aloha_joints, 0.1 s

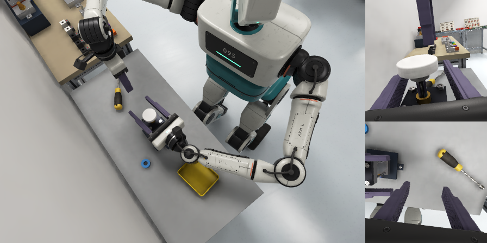R joints 126 50 -101 99 -64 103 -117, 426 -252 209, 0 0 -100, -21 -98 0, 66. L joints 75 27 -89 92 -4 29 -101, 451 -159 159, -7 -100 0, -100 7 0, 69. Torso joints 244. Base. Camera 592 266 961, -23 -31 -92, -66 75 -9
[1.307, 0.466, -1.556, 1.599, -0.063, 0.503, -1.771, 0.54, 2.202, 0.864, -1.760, 1.732, -1.121, 1.796, -2.051, 0.51, 0.244, 0.000, 0.000, 0.000]

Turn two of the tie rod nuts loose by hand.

[1.300, 0.544, -1.548, 1.640, -0.070, 0.539, -1.767, 0.53, 2.203, 0.864, -1.759, 1.734, -1.120, 1.797, -2.049, 0.51, 0.244, 0.000, 0.000, 0.000]
